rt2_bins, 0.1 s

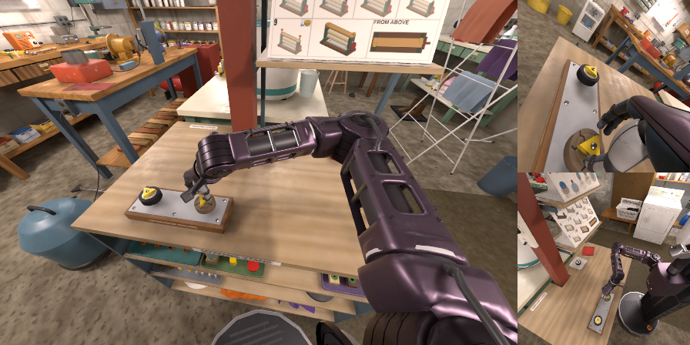R 452 50 895, 0 0 -100, 81 59 0, 35, tips 13 15 105, 20 63 105, 5 63 105, -8 34 55, -17 33 50. Base. Head -15 44. Camera 130 -23 1266, 69 -19 -70, -27 -96 0

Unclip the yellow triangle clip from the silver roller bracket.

0 128 127 125 128 128 128 143 128 128 128 128 128 128 128 128 128 128 128 128 128 128 128 128 128 128 128 128
